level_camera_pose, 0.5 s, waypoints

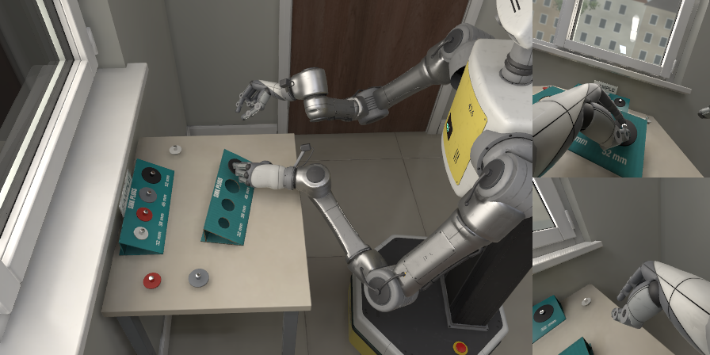R -78 912 1069, -66 67 -34, -52 -8 85, 7, tips 16 34 134, 17 67 135, 7 47 80, -11 43 71. L -83 988 925, -63 44 64, 78 41 48, 3, tips 16 -37 134, 17 -63 136, 7 -49 69, -11 -46 61. Base. Camera 1838, -1 75 66, 100 1 0
R480728517434567466448492585007t500500500i500500500m500500500r500500500 L479747481437544564578541548003t500500500i500500500m500500500r500500500 B500500500

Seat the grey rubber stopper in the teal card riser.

Rt500500501i500501501 L481745481437544564578541548007t499503500i499497500m500500502r500501504
